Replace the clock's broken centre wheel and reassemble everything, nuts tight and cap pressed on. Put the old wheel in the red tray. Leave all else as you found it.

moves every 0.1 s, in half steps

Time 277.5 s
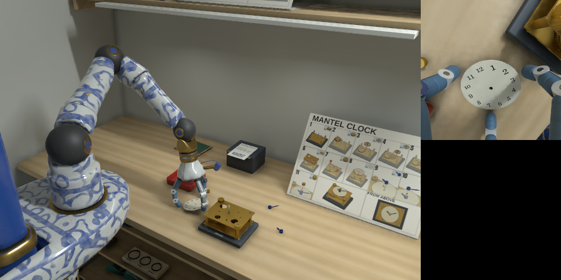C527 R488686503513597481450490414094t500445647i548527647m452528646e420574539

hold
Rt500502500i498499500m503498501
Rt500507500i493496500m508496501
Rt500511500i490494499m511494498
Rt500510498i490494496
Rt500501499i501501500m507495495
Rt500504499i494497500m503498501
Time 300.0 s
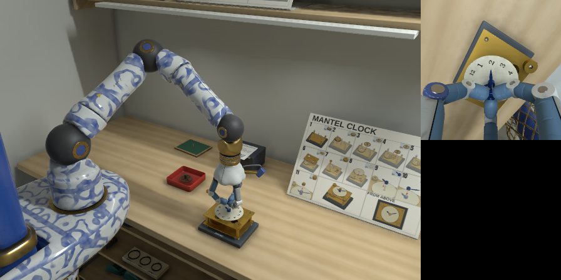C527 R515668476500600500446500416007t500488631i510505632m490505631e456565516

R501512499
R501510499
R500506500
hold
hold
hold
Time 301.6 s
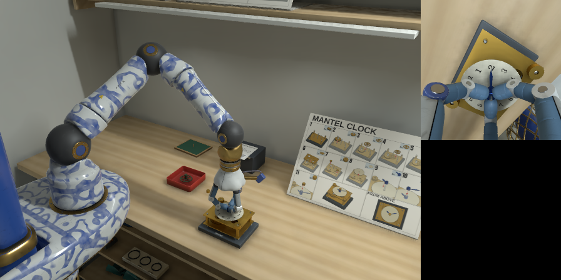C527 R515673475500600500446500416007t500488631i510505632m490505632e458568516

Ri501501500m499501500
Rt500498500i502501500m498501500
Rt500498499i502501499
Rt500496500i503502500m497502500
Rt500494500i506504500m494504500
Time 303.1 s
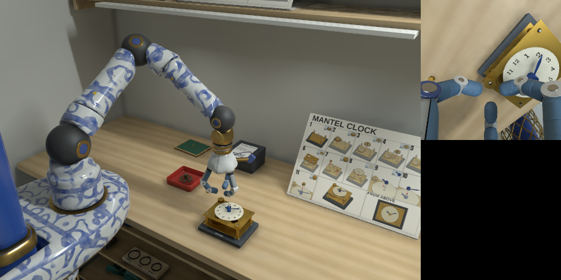C527 R509668493501600500464500407026t500479633i518510633m482510633e447562520

R468526592499468501500e458510534
R470530594501468501500e462510530
R470534591501470501500
R471538587500470500500
R474540581501472499500
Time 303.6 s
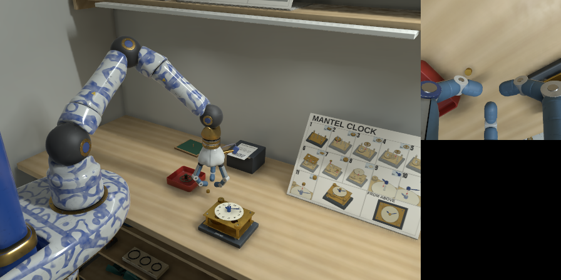C527 R500677517500600499492499400026t500479633i518510633m482510633e436566529

R479538564503478500500
R486534540501486501500
R495524520
R499510507
hold
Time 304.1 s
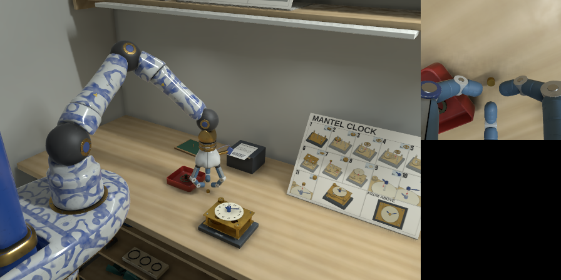C527 R498684525500600500501500400026t500479633i518510633m482510633e435570532

hold
hold
R500512500
R501526501
R501534501
R500530500
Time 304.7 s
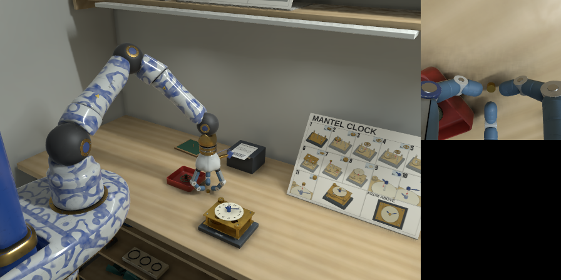C527 R498688525499600500501500400026t500479633i518510633m482510633e437573533

R500518500
hold
R500500500
hold
Rt500504500i497499500m503499500
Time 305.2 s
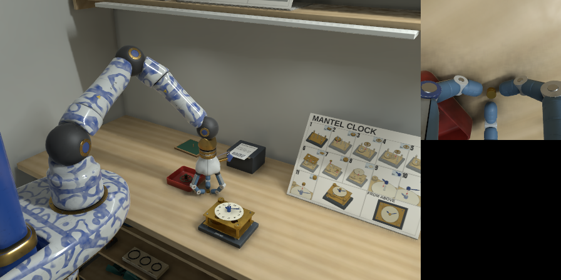C527 R498691525500600500501500400026t500479633i518510633m482510633e438574533

Rt500506500i495498500m504498500
Ri495497500m504497500
Rt500504500i495497500m504497500
Rt500504500i495497500m504497500
Rt500504500i495497500m505498500
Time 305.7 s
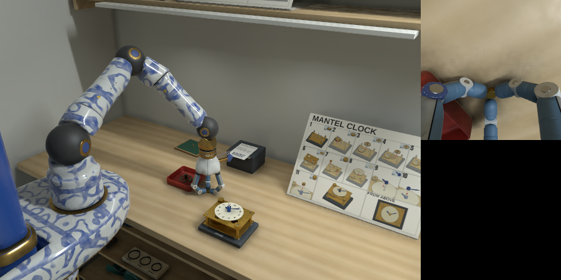C527 R498691525500600500501500400012t500486633i512507633m487507633e438574533

Rt500504500i495497500m505498500
Rt500502498i496497497m504498497
Rt500508494i488493490m512493490
Rt500512490i482490483m517490484
Rt500510493i486492488m514492488
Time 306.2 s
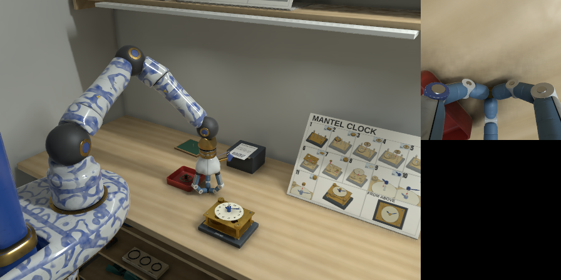C527 R498691525500600500501500400007t500488632i509505632m490506632e438574533

Ri486492488
R500498500t500510493
R501484496t500507495i489494492m511494492e492494500
R504466487t500504497i493496495m508496495
R510454465t500502498i496498497m504498497
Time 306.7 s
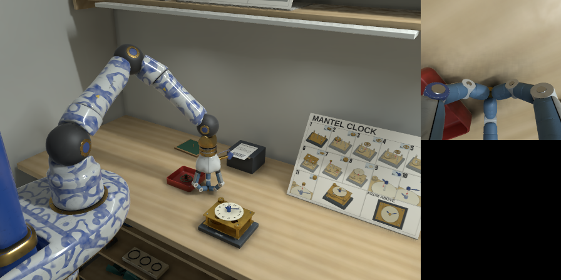C527 R498687524500600500501500400006t500489632i509505632m490505632e436572533

R519448440t500501499i497499498m503499498
R525450426
R525452418
R527454415
R529458413e529482467
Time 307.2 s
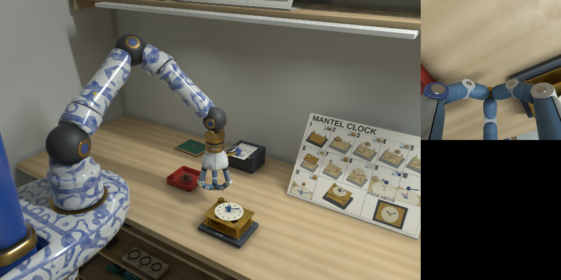C527 R505674505500600500501500400006t500488632i509505632m490505632e442563523

R529462411e532486467
R529466411e535486464
R527470412e536490463
R526478419
R521492436
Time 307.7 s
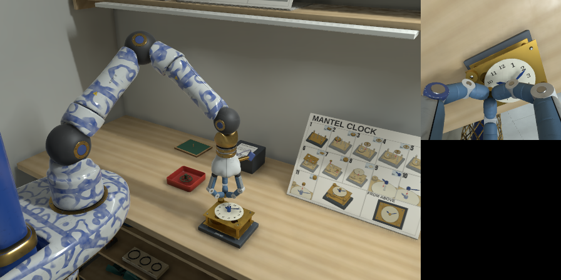C527 R513665481500600500501500400006t500488632i509505632m490505632e452559513

R514506457
R507508479
hold
hold
hold
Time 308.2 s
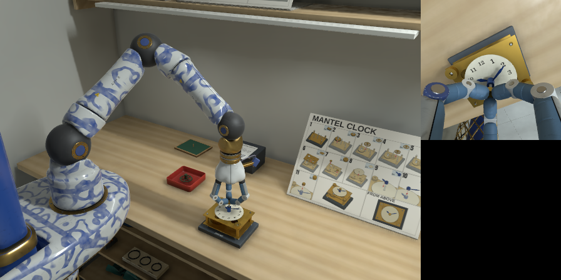C527 R515666475500600500501500400006t500488632i509505632m490505632e456560511

R500506500
R501512499
R501512499
R500510500
hold
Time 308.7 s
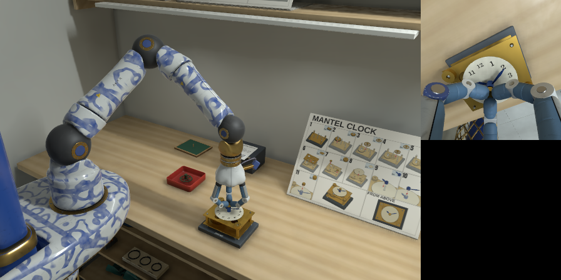C527 R515668475500600500501500400006t500488632i509505632m490505632e457562511

R500502500
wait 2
R500504500
R500508500
R500510500
R500512500
